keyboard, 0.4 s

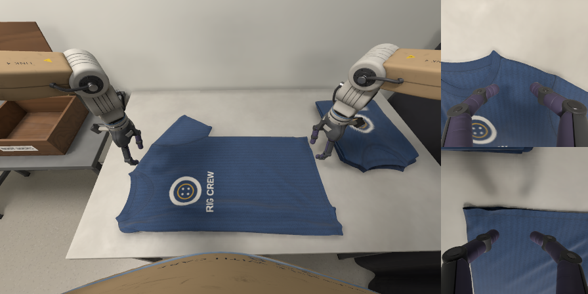R 333 524 368, 0 100 0, 1 0 -100, 45, tips 0 -31 146, 0 31 147. L -283 526 348, 0 100 0, -1 0 100, 45, tips 0 31 146, 0 -30 147. Base. Head 0 54. Camera 604, 0 81 58, 100 0 0

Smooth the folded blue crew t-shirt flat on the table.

R> f1 w6 L> f1 w7
